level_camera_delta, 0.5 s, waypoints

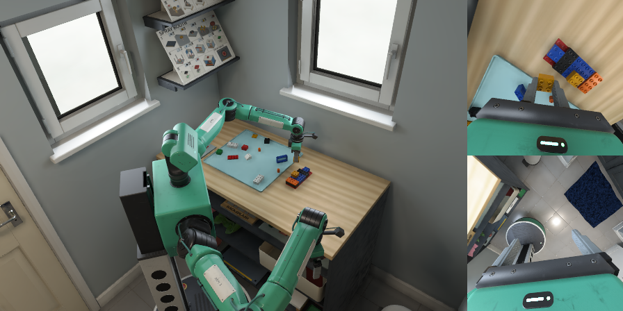R 171 1103 778, 0 100 0, 20 0 -98, 110. L 235 1287 1573, 0 100 0, -25 0 -97, 30. Base. Camera 1374, -5 62 78, 100 8 0

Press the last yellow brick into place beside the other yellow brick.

R500500500 L506507408499544500487 B500500500
